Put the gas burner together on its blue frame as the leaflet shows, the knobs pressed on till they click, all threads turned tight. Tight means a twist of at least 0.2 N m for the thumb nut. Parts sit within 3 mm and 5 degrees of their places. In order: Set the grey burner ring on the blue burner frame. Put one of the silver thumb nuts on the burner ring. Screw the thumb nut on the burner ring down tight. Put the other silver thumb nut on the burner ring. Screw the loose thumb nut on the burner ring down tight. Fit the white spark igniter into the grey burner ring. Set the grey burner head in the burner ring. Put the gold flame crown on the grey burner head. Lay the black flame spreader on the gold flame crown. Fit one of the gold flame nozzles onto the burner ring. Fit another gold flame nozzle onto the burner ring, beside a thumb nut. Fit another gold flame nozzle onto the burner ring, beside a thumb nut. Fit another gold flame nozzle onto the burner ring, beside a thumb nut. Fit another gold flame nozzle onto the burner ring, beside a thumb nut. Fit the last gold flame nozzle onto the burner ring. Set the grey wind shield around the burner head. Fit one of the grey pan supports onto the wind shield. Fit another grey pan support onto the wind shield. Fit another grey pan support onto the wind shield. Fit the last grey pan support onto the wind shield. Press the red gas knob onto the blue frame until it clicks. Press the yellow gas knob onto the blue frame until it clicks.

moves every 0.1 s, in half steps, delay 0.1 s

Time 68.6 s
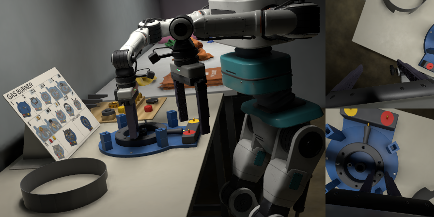C516 R457637646499600500499500400036e479559716 L507608561500600500463500593128e582546556

R500500500500388500500
R500500500500414500500
R500500500500458500500
hold
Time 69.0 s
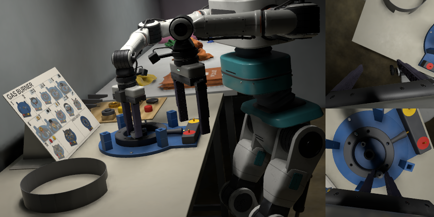C516 R457637646499600500569500428036e479560717 L507608561500600500463500593128e582546556

hold
R500500500502502501464
hold
R500500500500500500500
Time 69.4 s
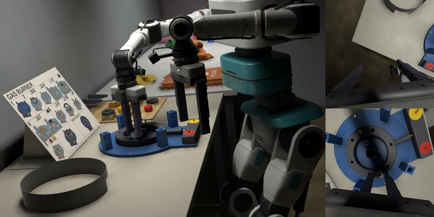C516 R457637646499600500572501431036e479560717 L507608561500600500463500593128e582546556

hold
hold
hold
R500500500500524500500
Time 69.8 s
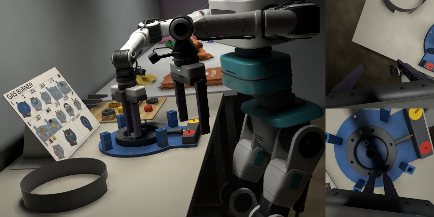C516 R457637646499600500572501431024e479560717 L507608561500600500463500593128e582546556

R500500500500570500500
R500500500500600500500
R500500500498610499500
R500500500498612499500e499492497
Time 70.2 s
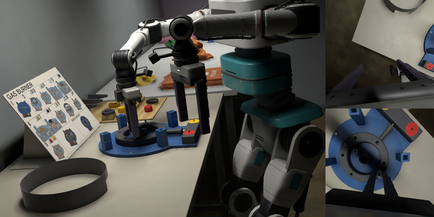C516 R457637646499600501526501404024e480560716 L507608561500600500463500593128e582546556

R500500500500612500500
R500500500500612500500
R500500500498612499500
R502500501498612499500
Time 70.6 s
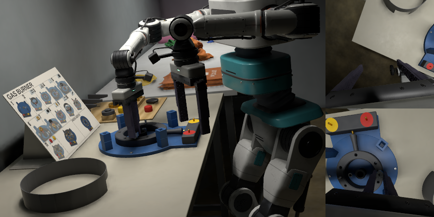C516 R457637646500600501446501416024e480558716 L507608561500600500463500593128e582546556

R502500501500612500500
R502500501500610500500
R502500501500610500500
R502500501500612500500
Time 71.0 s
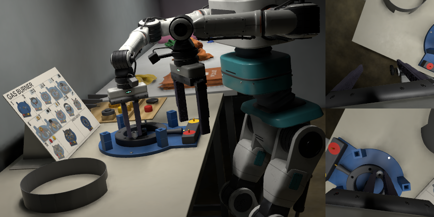C516 R457637646501600500401501484024e480558716 L507608561500600500463500593128e582546556

R502500501500612500500
R503500499500612500500
R503500499500612500500
R503500499500612500500
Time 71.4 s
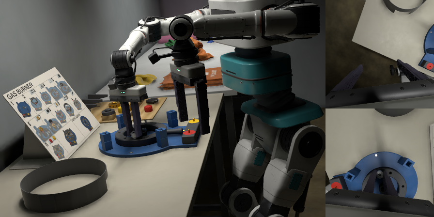C516 R457637646500600500422500563024e479557716 L507608561500600500463500593128e582546556

R503500499500612500500
R503500499500612500500e503486499
R503500499500610500500
R503500499500610500500
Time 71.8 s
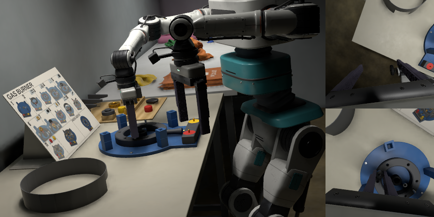C516 R457637646500600500495500600024e480556716 L507608561500600500463500593128e582546556

R503500499500612500500
R501500498500612500500
R501500498500612500500
R501500498500612500500
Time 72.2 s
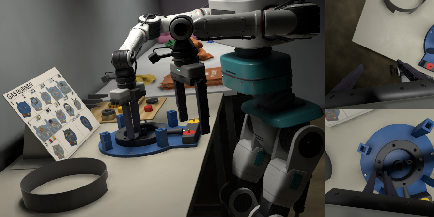C516 R457638646500600500570500571024e480554716 L507608561500600500463500593128e582546556

R501500498500612500500
R501500498500586500500
R501500498500542500500
hold
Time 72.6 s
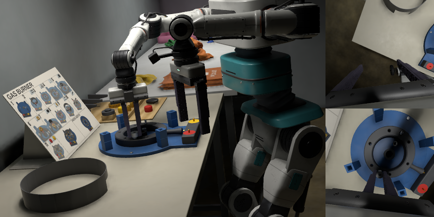C516 R457638646500600500600500510024e480553715 L507608561500600500463500593128e582546556

hold
R501500498500500500512
hold
hold
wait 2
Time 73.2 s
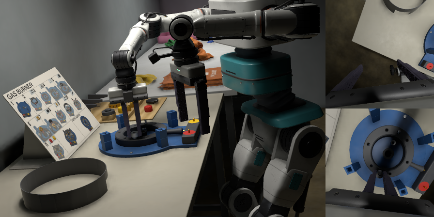C516 R457638646500600500600500507030e480553715 L507608561500600500463500593128e582546556

hold
R499500502499492502500
R499500502499452502500
R499500502500410500500
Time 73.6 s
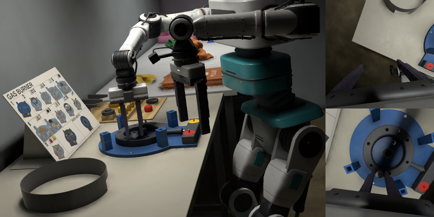C516 R457638645499600500600501510036e480553715 L507608561500600500463500593128e582546556

R500500500501392498500
R500500500500390500500
R501500498500388500500
R500500500500388500500
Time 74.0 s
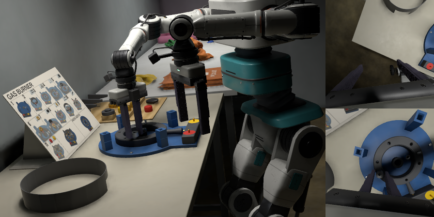C516 R457638646500600499567500574036e480555716 L507608561500600500463500593128e582546556

R500500500500388500500
R500500500499388502500
R500500500499388502500
R500502500500390500500
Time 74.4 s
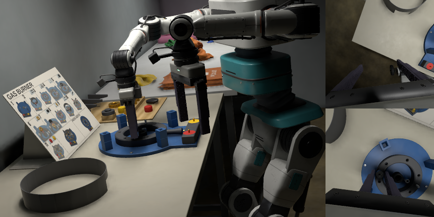C516 R457637646500600499490501599036e479556716 L507608561500600500463500593128e582546556

R500502500500390500500
R500500500500388500500
R500498500500388500500
R500500500500388500500
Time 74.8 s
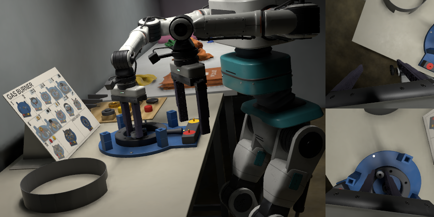C516 R457638646501600500419501559036e479557716 L507608561500600500463500593128e582546556

R500500500500388500500
R500500500500388500500
R500500500500388500500
R500500500500388500500
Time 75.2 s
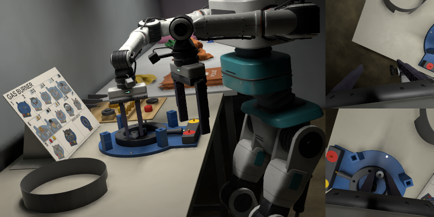C516 R457638646501600500402501479036e480558716 L507608561500600500463500593128e582546556

R500500500500390500500
R500500500500390500500
R500500500500388500500
R500500500500388500500
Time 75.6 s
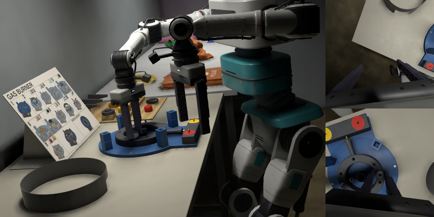C516 R457638646501600501449501414036e480559716 L507608561500600500463500593128e582546556

R500500500500388500500
R500500500499388502500
R500500500499388502500
R500500500500396500500
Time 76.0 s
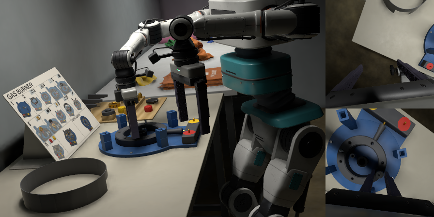C516 R457638646500600500531500405036e479560717 L507608561500600500463500593128e582546556

R500500500502436501500
R500500500502478501500
hold
R500500500500500500464
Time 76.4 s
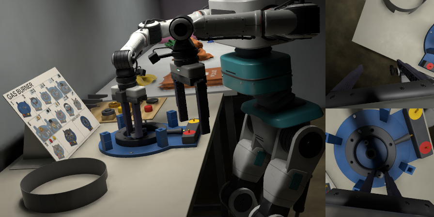C516 R457638646499600501572501431036e479560716 L507608561500600500463500593128e582546556

hold
hold
hold
hold
hold
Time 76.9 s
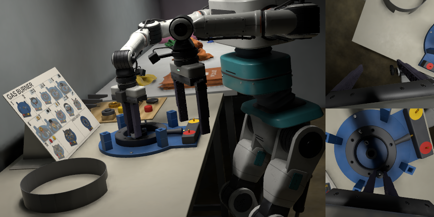C516 R457638646499600501572501431024e479560717 L507608561500600500463500593128e582546556

R500500500500508500500
R500500500500546500500
R500500500498588499500e499490497
R500500500498608499500
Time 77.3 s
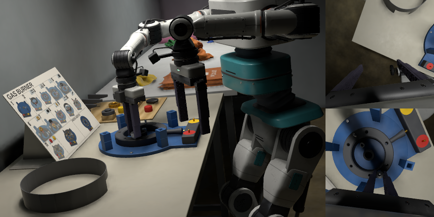C516 R457638646499600501554501416024e479560716 L507608561500600500463500593128e582546556

R500500500500612500500
R500500500500612500500
R500500500498612499500
R500500500498612499500
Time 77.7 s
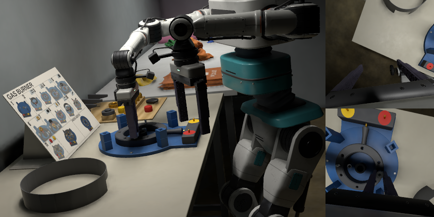C516 R457638646500600501474501403024e480558716 L507608561500600500463500593128e582546556

R500500500500610500500
R500500500500610500500
R502502501500612500500
R502502501500612500500
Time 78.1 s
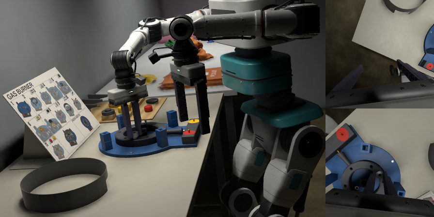C516 R457638646501600501411501454024e480558716 L507608561500600500463500593128e582546556

R502502501500612500500
R502502501500612500500
R502502501500612500500
R502502501500612500500
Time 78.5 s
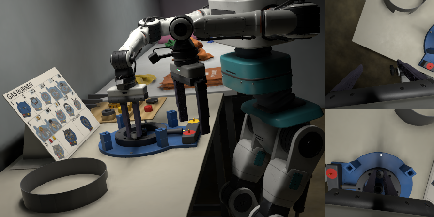C516 R457638646501600500407501536024e480558716 L507608561500600500463500593128e582546556

R503502499500612500500
R503502499500610500500
R503502499500610500500
R503502499500612500500
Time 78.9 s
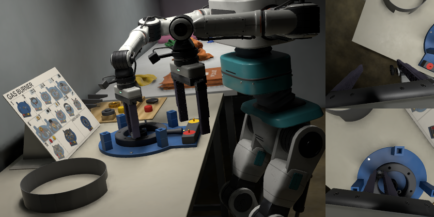C516 R457638646500600500463501593024e480557716 L507608561500600500463500593128e582546556

R503502499500612500500
R503502499500612500500
R503502499500612500500e502490496
R503502499500612500500
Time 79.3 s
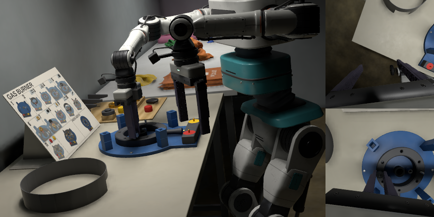C516 R457638646500600499545501589024e479556716 L507608561500600500463500593128e582546556

R501502498500612500500
R501502498500610500500
R501502498500602500500
R501502498500566500500
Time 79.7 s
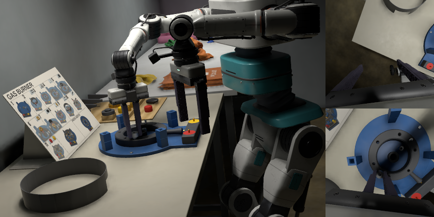C516 R457638646500600500596500527024e480554716 L507608561500600500463500593128e582546556

hold
R501502498500504500500
hold
hold
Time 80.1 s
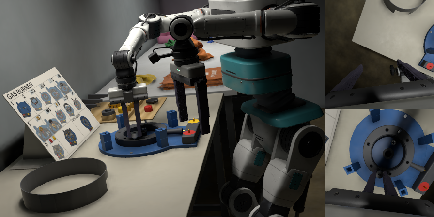C516 R457638646499600500600501507024e480554715 L507608561500600500463500593128e582546556

R501502498500498500512
hold
hold
hold
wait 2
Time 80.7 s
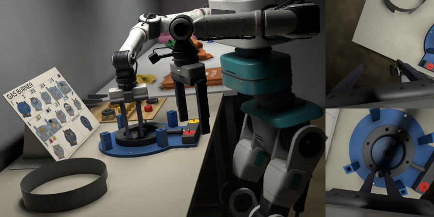C516 R457638645500600500600500508036e480554715 L507608561500600500463500593128e582546556

R499498502500492500500
R500498500500454500500
R500500500500412500500
R500502500500392500500
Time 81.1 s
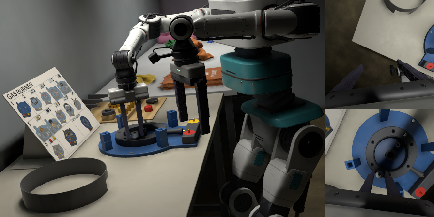C516 R457638645500600500595500531036e480554715 L507608561500600500463500593128e582546556

R500500500500388500500
R500498500499388502500
R499500502499390502500
R500500500500390500500
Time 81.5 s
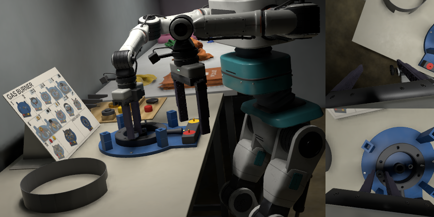C516 R457638646500600499541501591036e480555716 L507608561500600500463500593128e582546556

R500500500500388500500
R501500498500388500500
R500500500500388500500
R500500500500388500500
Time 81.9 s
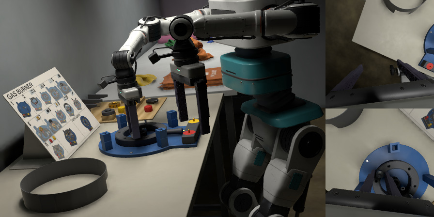C516 R457638646501600499460501592036e479557717 L507608561500600500463500593128e582546556

R500500500500388500500
R500500500500388500500
R500500500500388500500
R500502500500388500500
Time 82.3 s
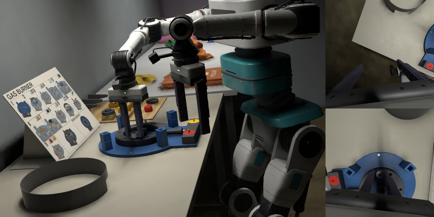C516 R457638646501600500405501531036e479558716 L507608561500600500463500593128e582546556

R500502500500390500500
R500500500500390500500
R500498500500388500500
R500500500500388500500
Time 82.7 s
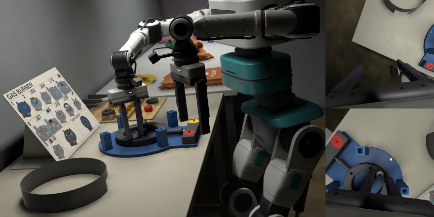C516 R457638646501600501413501451036e480559716 L507608561500600500463500593128e582546556

R500500500500388500500
R500500500500388500500
R500500500500388500500
R500500500500388500500
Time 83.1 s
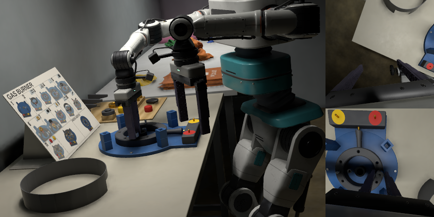C516 R457638646500600501479501402036e480560716 L507608561500600500463500593128e582546556

R500500500500388500500
R500500500500390500500
R500500500500398500500
R500500500500434500500
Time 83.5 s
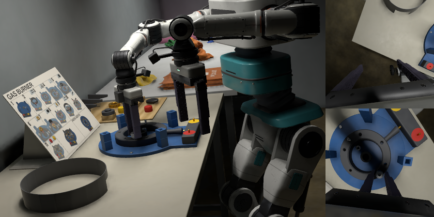C516 R457638646500600500558500418036e479560716 L507608561500600500463500593128e582546556

hold
hold
R500500500500500500464
hold
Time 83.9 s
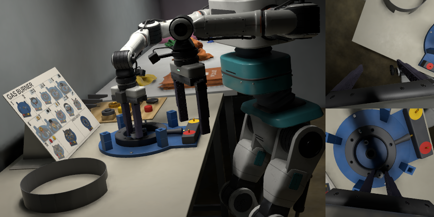C516 R457638646500600500572500431036e479560717 L507608561500600500463500593128e582546556

hold
hold
R500500500500508500500
R500500500500548500500
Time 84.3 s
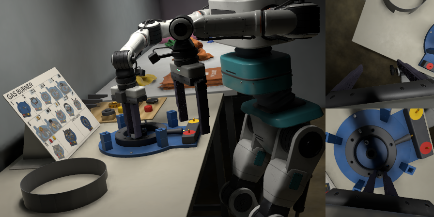C516 R457638646500600500572501431024e479560717 L507608561500600500463500593128e582546556

R500500500500588500500e501490498
R500500500500608500500
R500500500500612500500
R500500500500612500500
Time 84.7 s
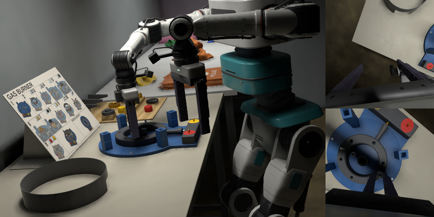C516 R457638646500600501516501401024e480559716 L507608561500600500463500593128e582546556

R500500500500610500500
R500500500500612500500
R500500500500612500500
R500500500500612500500
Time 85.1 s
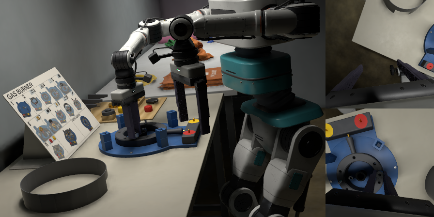C516 R457638646500600501437501422024e480559716 L507608561500600500463500593128e582546556

R502500501500612500500
R502502501500612500500
R502502501500612500500
R502502501500610500500
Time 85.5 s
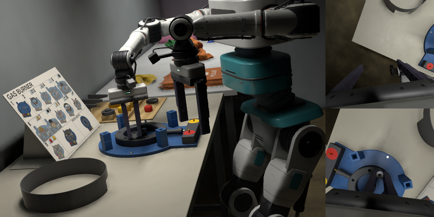C516 R457638646501600500400501495024e480558716 L507608561500600500463500593128e582546556

R502502501500610500500
R502502501500612500500
R502502501500612500500
R503502499500612500500
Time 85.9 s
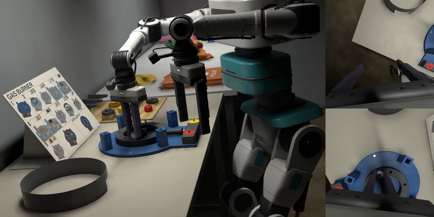C516 R457638646500600500429500570024e480558716 L507608561500600500463500593128e582546556

R503502499500612500500
R503502499500612500500e500488500 Le500502500
R503502499500612500500
R503502499500612500500
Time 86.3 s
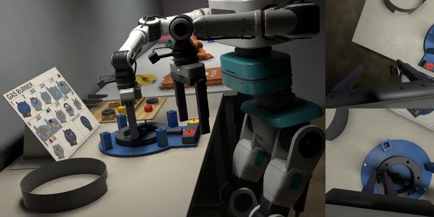C516 R457638646500600500505500600024e480556716 L507608561500600500464500593128e582546556

R503502499500610500500
R503502499500610500500
R503502499500612500500
R501502498500612500500
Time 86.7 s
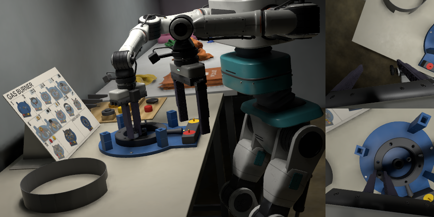C516 R457638646500600500577500563024e480555716 L507608561500600500463500593128e582546556

R501502498500604500500
R501502498499566502500
hold
hold
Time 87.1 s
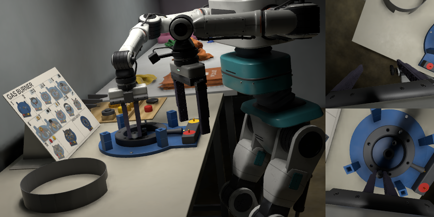C516 R457638646500600500600500508024e480554715 L507608561500600500463500593128e582546556

hold
R501502498500500500512
hold
hold
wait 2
